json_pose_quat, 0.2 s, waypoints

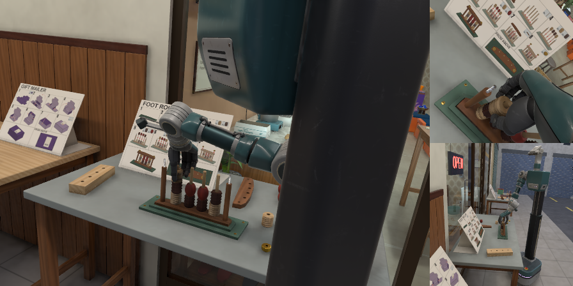R 526 11 123, 0 1 -100, 86 -50 -1, 29, tips 14 24 124, 21 68 125, 3 68 125, -13 62 122, -27 64 109. Base. Camera -362 271 504, 88 -38 -28, -36 -93 9
{"arm": {"position": [0.526, 0.011, 0.123], "rotation": [0.007, -0.867, -0.497, -0.002], "gripper": 0.029, "thumb": [0.014, 0.024, 0.124], "index": [0.021, 0.068, 0.125], "middle": [0.003, 0.068, 0.125], "ring": [-0.013, 0.062, 0.122], "little": [-0.027, 0.064, 0.109]}, "base": [0.000, 0.000, 0.000]}

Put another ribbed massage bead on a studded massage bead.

{"arm": {"position": [0.525, 0.011, 0.122], "rotation": [0.008, -0.867, -0.498, 0.000], "gripper": 0.032, "thumb": [0.014, 0.022, 0.124], "index": [0.021, 0.070, 0.126], "middle": [0.003, 0.070, 0.125], "ring": [-0.013, 0.065, 0.122], "little": [-0.027, 0.067, 0.109]}}
